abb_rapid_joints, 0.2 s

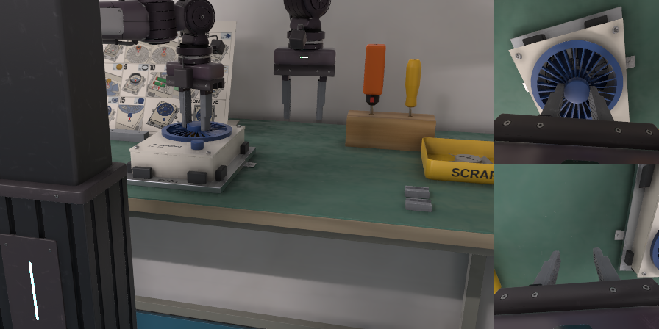R joints 58 65 -95 116 -64 -26 131, 323 -258 117, 0 0 -100, -7 100 0, 50. L joints -1 2 -47 96 3 -93 25, 324 -42 83, 0 0 -100, -33 -94 0, 37. Torso joints 891. Base. Camera -676 -403 337, 92 24 -31, 25 -97 0
T_ROB_R: MoveAbsJ [58.2,65.1,-94.6,115.7,-64.0,-25.9,130.9], vmax, fine, tool0;
T_ROB_R: g_MoveTo 50.3;
T_ROB_L: MoveAbsJ [-1.4,1.7,-47.0,95.6,3.0,-93.5,24.8], vmax, fine, tool0;
T_ROB_L: g_MoveTo 37.0;
Set_torso [890.5];
Set_base [0.0,0.0,0.0];

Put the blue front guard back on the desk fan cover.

T_ROB_R: MoveAbsJ [58.4,65.1,-94.5,115.8,-64.2,-25.7,131.0], vmax, fine, tool0;
T_ROB_L: MoveAbsJ [-1.3,1.8,-47.1,94.9,3.0,-93.0,24.8], vmax, fine, tool0;
T_ROB_L: g_MoveTo 27.5;
Set_torso [889.4];
Set_base [0.1,-0.1,0.0];
